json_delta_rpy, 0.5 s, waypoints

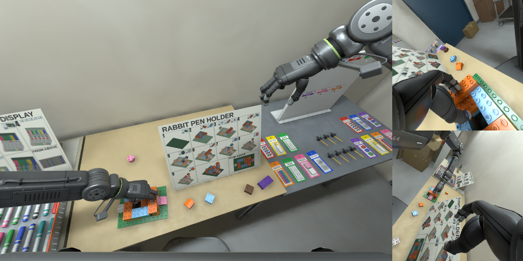R 446 -219 423, 0 0 -100, 6 100 0, 51, tips 13 8 105, 20 71 105, 6 71 105, -8 34 55, -18 33 50. L 289 192 75, 0 4 -100, -19 98 4, 44, tips 13 -8 104, 19 -64 104, 5 -64 103, -9 -34 55, -18 -34 49. Base. Head 0 52. Camera 124 -1 702, 62 0 -78, 0 -100 0

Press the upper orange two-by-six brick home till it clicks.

{"right": {"position": {"x": 2.7, "y": 1.4, "z": -1.0}, "rotation": {"roll": -0.1, "pitch": 0.1, "yaw": 0.0}, "thumb": {"thumb_x": 0.2, "thumb_y": 0.2, "thumb_z": 0.0}, "index": {"index_x": 0.7, "index_y": 0.5, "index_z": 0.3}, "middle": {"middle_x": 0.0, "middle_y": -0.2, "middle_z": 0.0}, "ring": {"ring_x": 0.0, "ring_y": 0.0, "ring_z": 0.1}, "little": {"little_x": 0.5, "little_y": 0.2, "little_z": -0.8}}, "left": {"position": {"x": 2.0, "y": 1.3, "z": -1.0}, "rotation": {"roll": 0.1, "pitch": 0.0, "yaw": 0.0}, "grip": 0.66, "thumb": {"thumb_x": 0.0, "thumb_y": -1.9, "thumb_z": 0.0}, "index": {"index_x": 2.0, "index_y": -11.1, "index_z": 2.7}, "middle": {"middle_x": 2.0, "middle_y": -12.8, "middle_z": 4.8}, "ring": {"ring_x": 0.0, "ring_y": 0.0, "ring_z": 0.1}, "little": {"little_x": 0.0, "little_y": 0.0, "little_z": -0.3}}, "base": {"forward": 0.0, "left": -0.1, "turn_left": 0.0}, "head": {"pan": 0.2, "tilt": 0.2}}
